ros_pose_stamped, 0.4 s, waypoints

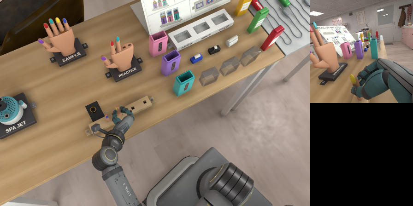R 493 66 72, 77 -26 -58, -32 -95 0, 12, tips 13 23 105, 18 49 106, 3 48 106. Base. Camera 177 239 1061, 24 -27 -93, -69 -73 3
pose: {position: {x: 0.4934, y: 0.0659, z: 0.0718}, orientation: {x: 0.876, y: -0.143, z: 0.454, w: 0.077}}
gripper: {position: 0.0122}
thumb: {thumb_x: 0.0128, thumb_y: 0.0234, thumb_z: 0.1048}
index: {index_x: 0.0179, index_y: 0.0487, index_z: 0.1061}
middle: {middle_x: 0.0032, middle_y: 0.0478, middle_z: 0.1061}
base: {forward: 0.0000, left: 0.0000, turn_left: 0.000}

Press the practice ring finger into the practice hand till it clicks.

pose: {position: {x: 0.4934, y: 0.0650, z: 0.0894}, orientation: {x: 0.876, y: -0.143, z: 0.454, w: 0.076}}
gripper: {position: 0.0000}
thumb: {thumb_x: 0.0129, thumb_y: 0.0286, thumb_z: 0.1036}
index: {index_x: 0.0178, index_y: 0.0475, index_z: 0.1055}
middle: {middle_x: 0.0032, middle_y: 0.0481, middle_z: 0.1049}
base: {forward: 0.0002, left: -0.0002, turn_left: 0.000}
